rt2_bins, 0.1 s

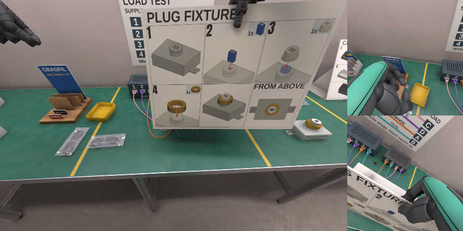R 535 -138 372, -28 2 -96, 96 -8 -28, 0, tips 16 39 124, 25 50 126, 6 51 124, -10 43 56, -22 42 51. L 545 337 321, 27 -33 -90, -77 -63 0, 4, tips 18 -33 107, 18 -61 108, 6 -44 74, -10 -40 66, -22 -39 60. Base. Head 0 29. Camera 196 0 402, 74 0 -68, 0 -100 0

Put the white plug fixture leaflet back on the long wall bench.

0 132 134 120 128 128 128 255 128 128 128 128 128 128 128 128 128 128 128 128 128 128 128 128 128 128 128 128 128 242 128 128 128 128 128 128 128 128 128 128 128 128 128 128 128 128 128 128 128 128
